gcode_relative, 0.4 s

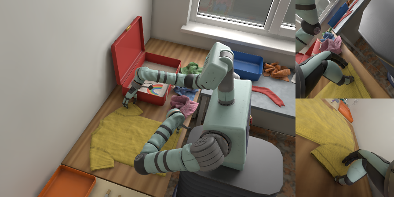R 593 -225 13, 0 0 -100, 49 87 0, 42, tips 13 12 104, 18 67 105, 4 67 105. L 274 -143 13, 0 0 -100, -1 100 0, 34, tips 12 -16 104, 18 -62 105, 4 -62 105. Base. Camera 127 922 1171, 22 -71 -67, -94 -34 4

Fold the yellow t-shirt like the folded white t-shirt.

T1 G91 G1 X2.3 Y3.8 Z0.2 A0.0 B0.0 C0.0 S4.1
T1 M100 (thumb) 2.0 30.5 -8.2
T1 M100 (index) -1.5 -21.0 -3.6
T1 M100 (middle) 0.1 -10.6 -2.1
T2 G91 G1 X0.0 Y2.9 Z-0.5 A0.0 B0.0 C0.0 S1.9
T2 M100 (thumb) 1.9 -25.2 -7.3
T2 M100 (index) 0.0 18.0 -4.2
T2 M100 (middle) 0.0 8.2 -2.0
